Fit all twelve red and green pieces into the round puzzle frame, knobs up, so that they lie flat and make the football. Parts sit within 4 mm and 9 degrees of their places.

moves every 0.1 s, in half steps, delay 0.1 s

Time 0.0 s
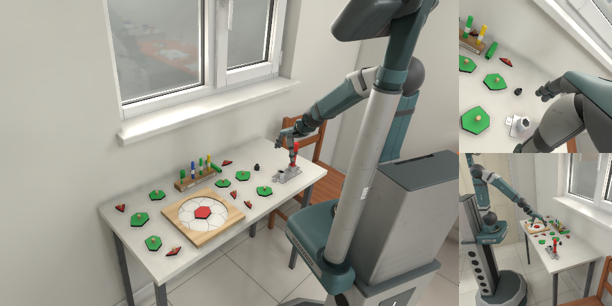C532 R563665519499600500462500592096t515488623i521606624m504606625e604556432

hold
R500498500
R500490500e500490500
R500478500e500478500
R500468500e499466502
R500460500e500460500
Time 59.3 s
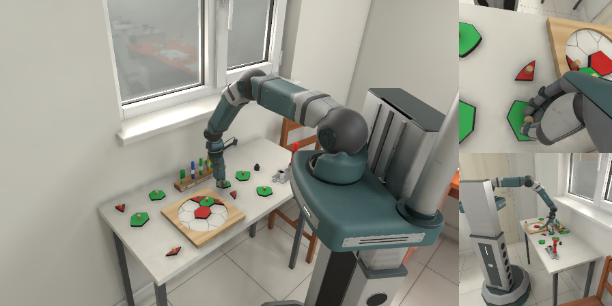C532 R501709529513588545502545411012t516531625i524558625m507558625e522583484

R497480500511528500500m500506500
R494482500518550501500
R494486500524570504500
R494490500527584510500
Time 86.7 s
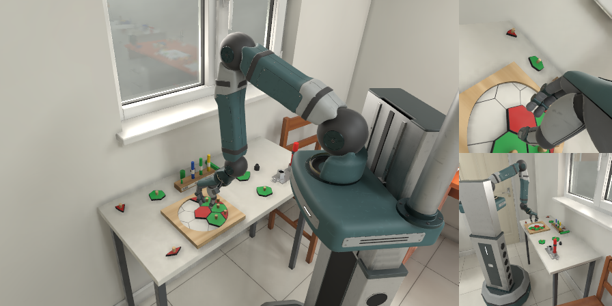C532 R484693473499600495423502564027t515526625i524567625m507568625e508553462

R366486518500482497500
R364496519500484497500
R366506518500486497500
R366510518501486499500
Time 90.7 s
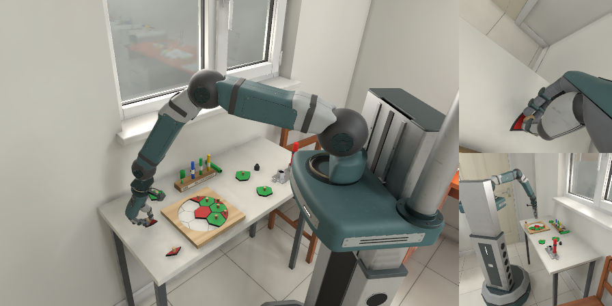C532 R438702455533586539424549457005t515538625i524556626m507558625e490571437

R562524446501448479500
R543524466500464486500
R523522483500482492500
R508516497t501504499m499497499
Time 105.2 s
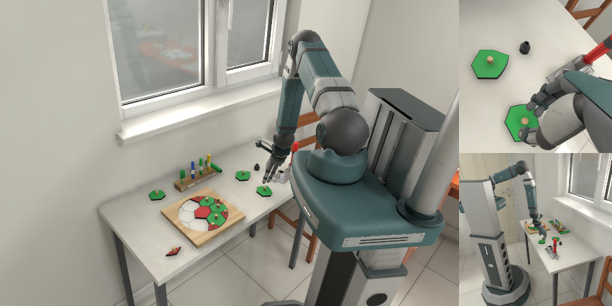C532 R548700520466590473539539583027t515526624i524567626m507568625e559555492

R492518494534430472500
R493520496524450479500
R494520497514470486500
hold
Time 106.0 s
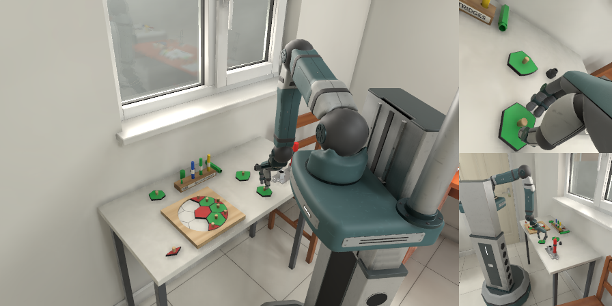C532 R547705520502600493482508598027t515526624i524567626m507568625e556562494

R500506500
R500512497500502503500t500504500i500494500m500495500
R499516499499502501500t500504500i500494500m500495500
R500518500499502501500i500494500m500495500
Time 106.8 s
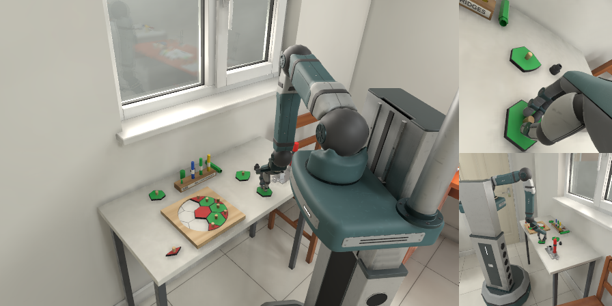C532 R547709520500600492484507598008t515534624i524555626m507557625e556567495

Rt500502499i499499499m500499499
Rt500504498i499499499m500499498
hold
R499498499t500504499
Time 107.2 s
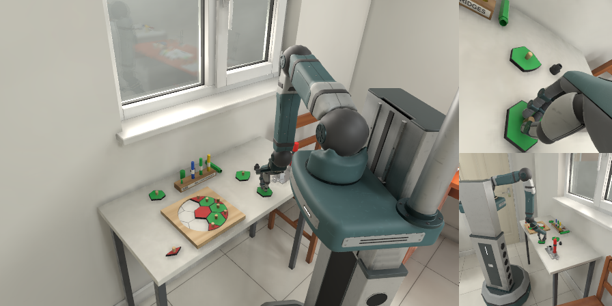C532 R547710520500600492484507598005t515534624i524553625m507556625e556567495

R493486496500498500500
R480470491500494500500
R451458481503486500500
R421452469503478500500
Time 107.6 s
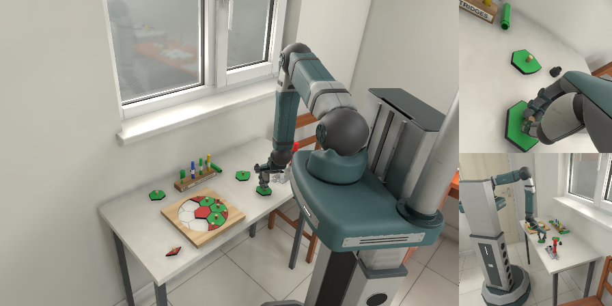C532 R545707519500600493482507598005t515535624i524553625m507556625e554564494

R394454459500470500500
R379460452500464500500
R371470447501462501500
R367476446501462501500
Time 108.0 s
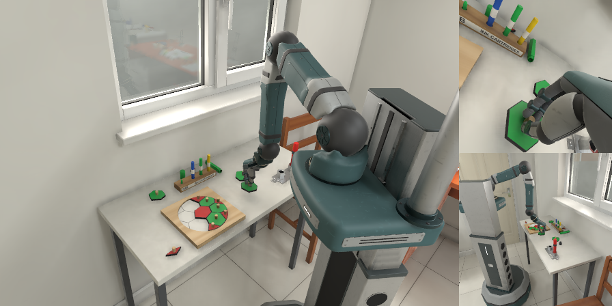C532 R526697511502600494462506592005t515535624i524553625m507556625e540555487

R366482444501462501500
R364488446501464501500
R363498444501466501500
R366508444501466501500
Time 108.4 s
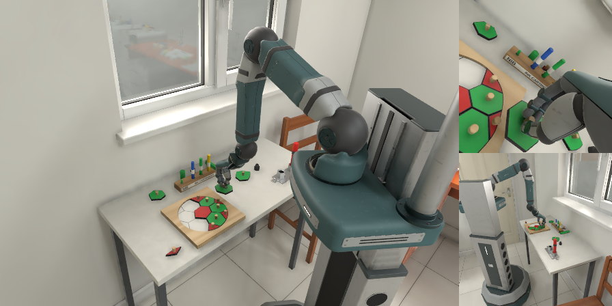C532 R499693501503600496439505579005t515535624i524553625m507556625e523552476

R379524449501470501500
R397536456501476501500
R432542469499486501500
R466538483499494501500
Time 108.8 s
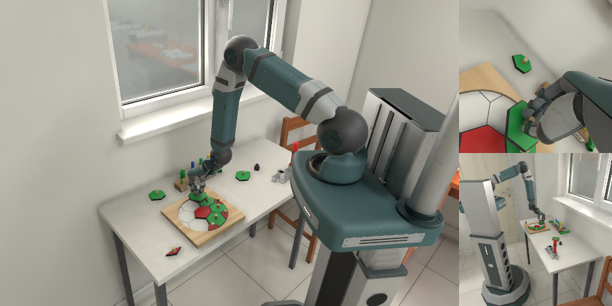C532 R475697491504600498423504564005t515535624i524553625m507556625e509557466

R487524493
R494510497
hold
hold
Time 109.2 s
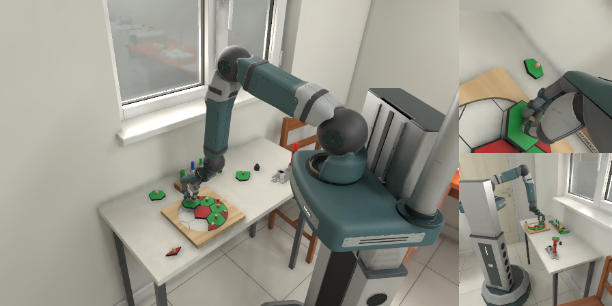C532 R470703489503600498422504562005t515535624i524553625m507556625e506563465

R497500500
R497502500499500499500
R497506500
R500508500499500499500
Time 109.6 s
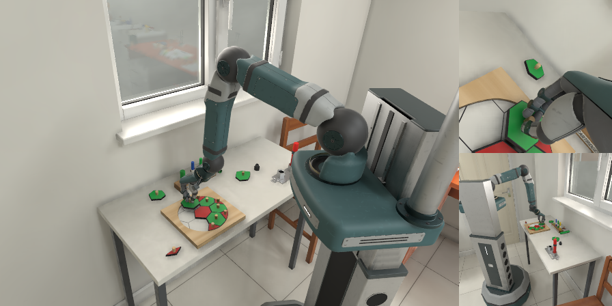C532 R470703489504600497422505562005t515535624i524553625m507556625e506563465

R500508500
R500508500
R501506499
R503504497
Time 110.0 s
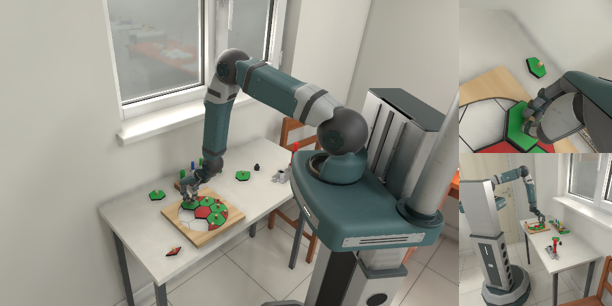C532 R470705489504600497422505562005t515535624i524553625m507556625e506564465

R503504500
R501506501
R500506503
R500504503
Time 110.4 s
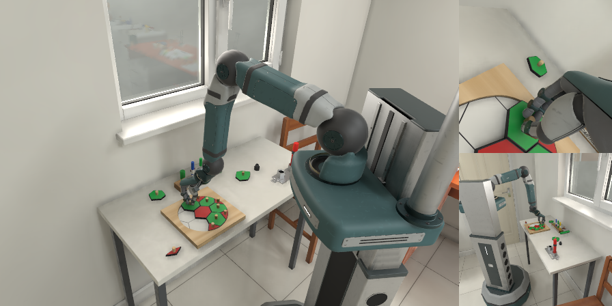C532 R470706489504600497422505562005t515535624i524553625m507556625e505565465

R501502501500502500500
R501500501
hold
hold
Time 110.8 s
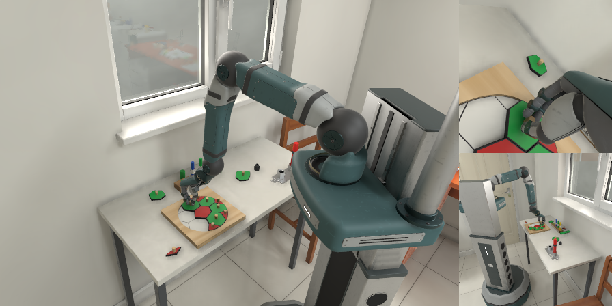C532 R470707489504600497422505563005t515535624i524553625m507556625e506566465

hold
R500498500t501502500i500499500m500499500
Rt500501500i500499500m500499500
Rt500498500i500502500m500502500
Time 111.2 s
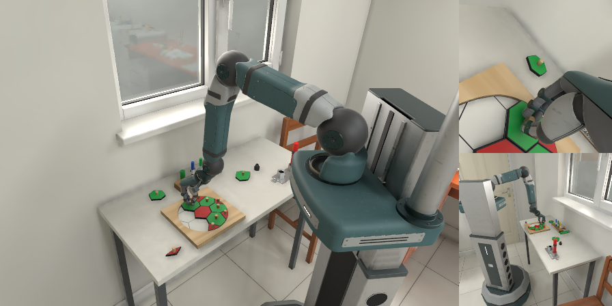C532 R470706489504600497422505563005t515535624i524553625m507557625e506566465

Rt500496500i500504500m500504500
R500496500t500492500i501511500m500509500
R500488500t500492500i500513500m500510500
R496470504t500495500m500507500
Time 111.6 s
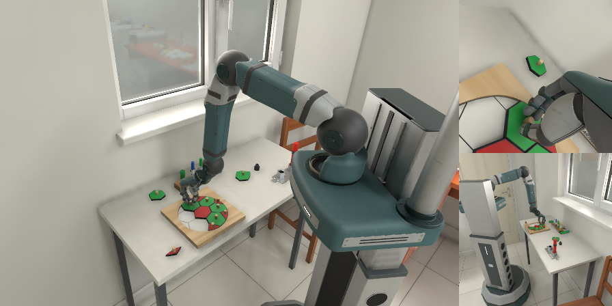C532 R470706489504600497422505563017t515530624i525560625m507562625e506565465

R487454516500502500500i499505500
R465454547499508501500
R443462579496512501500
R429478602494518503500
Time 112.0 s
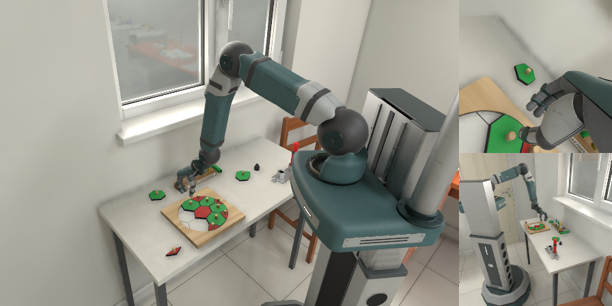C532 R465697496503600496424505565026t515526624i524567625m507567625e508559465

R428492611494520506500
R439500612493524507500
R454504607491528508500
R474506602491530508500
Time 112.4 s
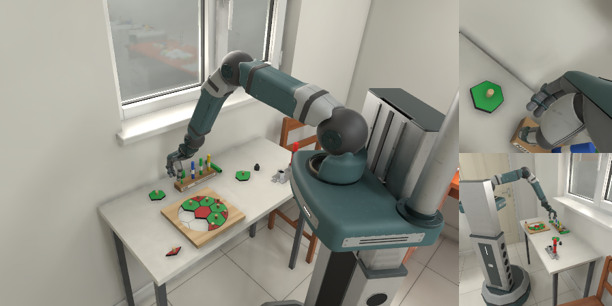C532 R451696518498599490435507576026t515526624i524567625m507567625e509567470

R494508593491528508500
R514506582494526506500
R528506571494522503500
R539506562496518501500
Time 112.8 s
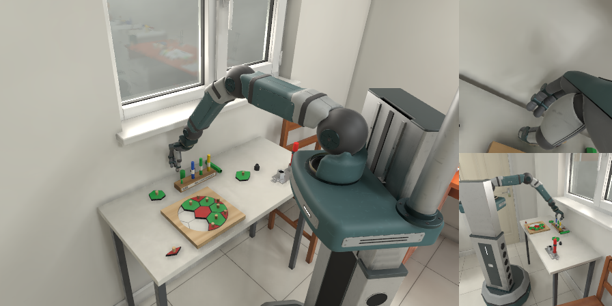C532 R450697536492598484451510587026t515526624i524567625m507567625e512578476

R545506557497514500500
R549506552499512499500
R552510550499512499500
R547522541497510497500
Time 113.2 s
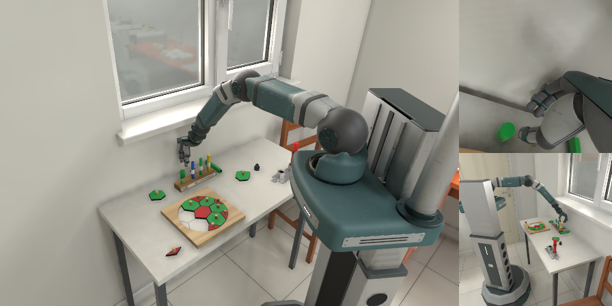C532 R459698548490598483460512591026t515526624i524567625m507567625e518583481

R537528534497508497500
R525528523
R513524513500502500500
hold
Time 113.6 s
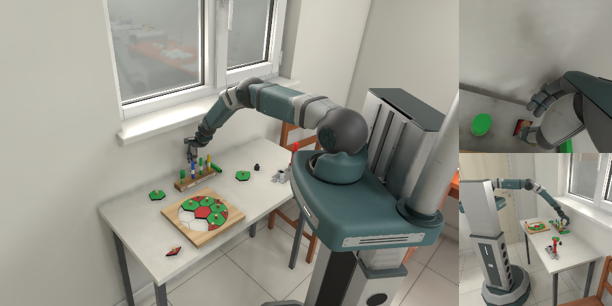C532 R466704554491598482465514593026t515526624i524567625m507567625e522590483

hold
R501500501500500500500
hold
R500500500
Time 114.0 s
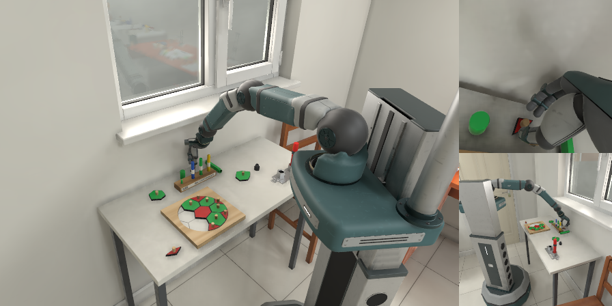C532 R466705554491598481465514593026t515526624i524567625m507567625e522592484

Rt500506500i500496500m500495500
R499504499
R500510500t500506500i500495500m500495500
R500516500t500504500i500495500m500495500
R500518500t500504500i500495500m500495500
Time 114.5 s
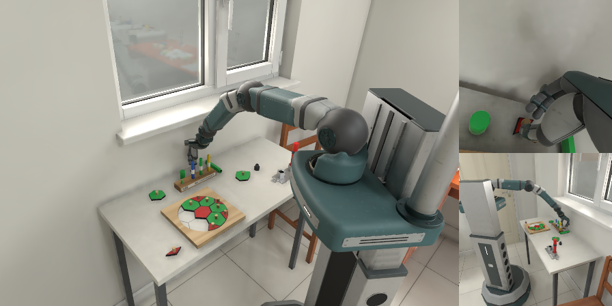C532 R466706554491598481465514593017t515531624i524563625m507563625e522593484

R500516500t500504500i500495500m500495500
R500510500t500504500i500495500m500495500
Rt500504500i500495500m500495500
Rt499500500i500495500m499500500
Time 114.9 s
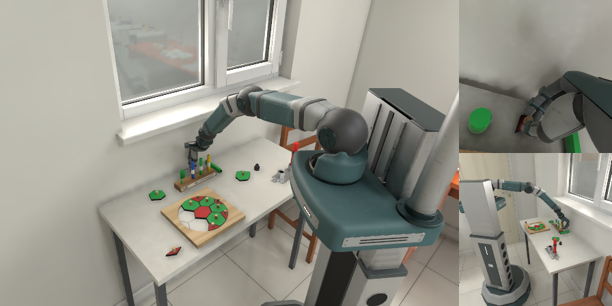C532 R466709554491598481465514593008t515535625i524558625m507557625e522597483

Rt500504499i499499499m499499499
Rt500505498m499499499
Rt501507498i499499499m500497499
hold
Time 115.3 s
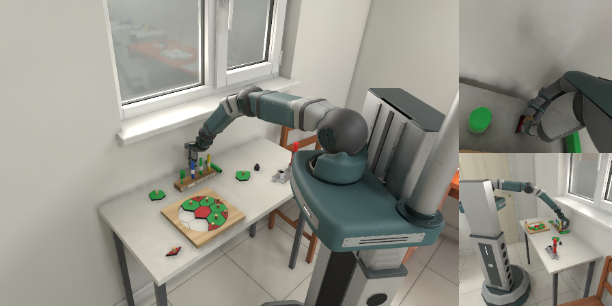C532 R466709554491598481465514593006t515536625i524556625m506556625e522597483

R499490499t501504499i500496499
R499478499t500504499
R496460496501500501500
R492450489503500503500
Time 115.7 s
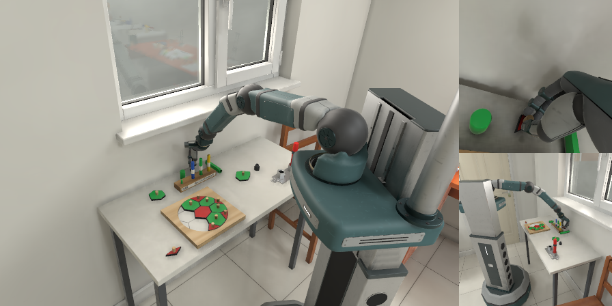C532 R466707554491598481465514593005t515537624i524556625m506556626e522594483

R479450476506498506500
R468458465506496509500
R459472456504494507500
R455484452503492506500
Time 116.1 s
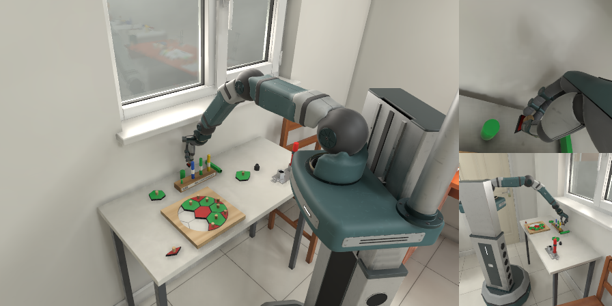C532 R462697550487598485464509593005t515537624i524556625m506556626e520581482

R455492446504488504500
R458494440504484501500
R462496433506480497500
R466498429509474494500
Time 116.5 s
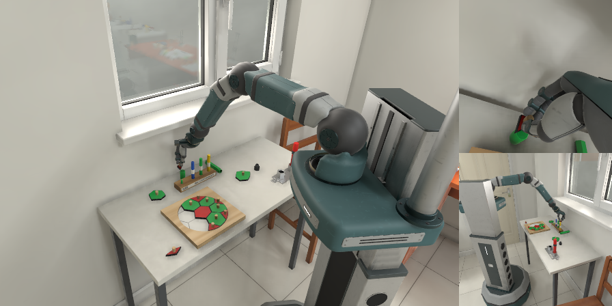C532 R453695539486598487456505590005t515537624i524556625m506556626e515576477

R473498422510464487500
R478498412511454480500
R480496407514440472500
R483498407513430465500
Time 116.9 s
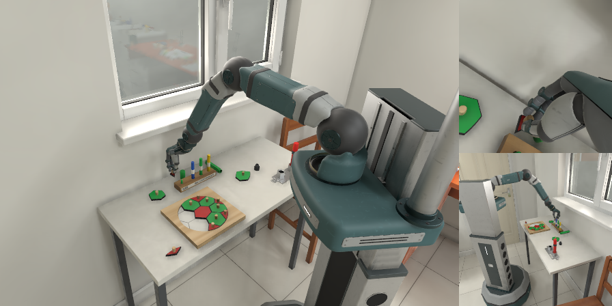C532 R448694526494599491439503579005t515537624i524556625m506556626e509571471

R483500409513422459500
R483500415511414455500
R485502419507408453500
R485504422504406453500
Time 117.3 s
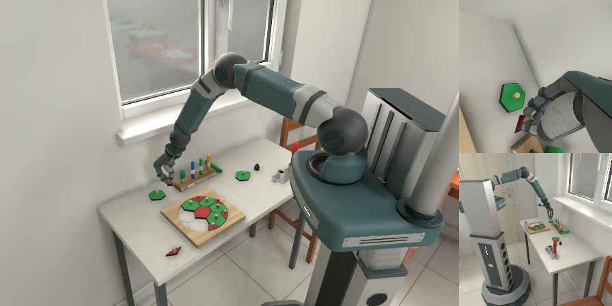C532 R446694505525596509407521531005t515537624i524556625m506556626e503567463

R486504426502404456500
R487504428499402459500
R489504429496400462500
R492506432493400465500
